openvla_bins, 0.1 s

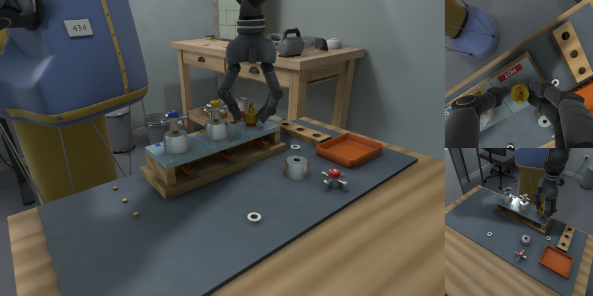R 66 -86 720, 3 90 43, 100 -3 -1, 36, tips 0 -30 177, 15 29 178, -15 29 178. Camera 1165, -3 -90 -43

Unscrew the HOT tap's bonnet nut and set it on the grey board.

128 128 128 128 130 129 45 128 128 128 128 128 128 128 128 128
